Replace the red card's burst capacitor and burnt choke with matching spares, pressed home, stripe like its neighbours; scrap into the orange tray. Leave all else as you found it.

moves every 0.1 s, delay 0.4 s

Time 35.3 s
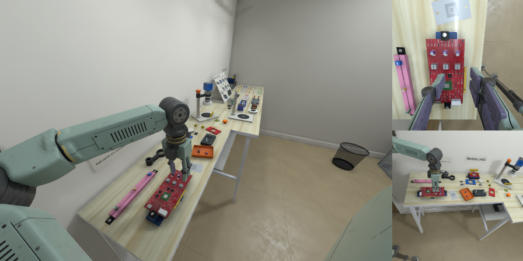C531 R485598340500600500591500458045e417548282

hold
hold
hold
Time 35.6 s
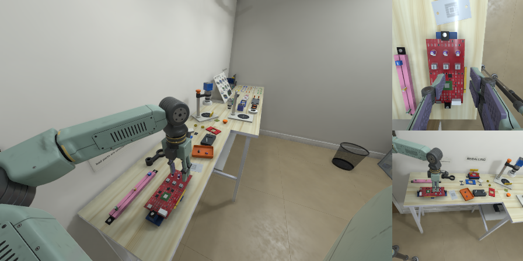C531 R485598340500600500591500458045e417548282

hold
hold
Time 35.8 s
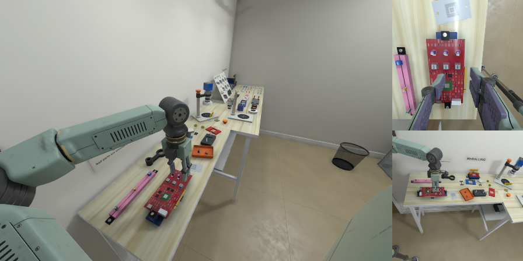C531 R485598340500600500591500458045e417548281

hold
hold
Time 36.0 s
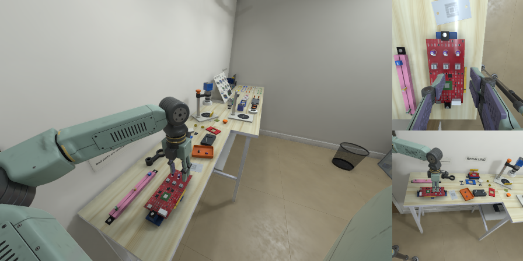C531 R485598340500600500591500458045e417548282

hold
hold
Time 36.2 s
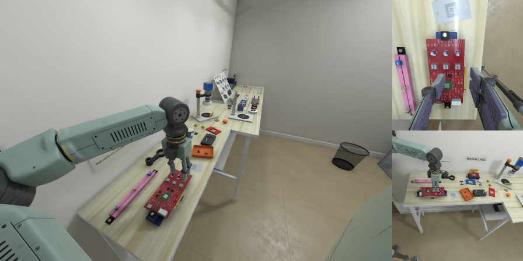C531 R485598340500600500591500458045e417548282

done
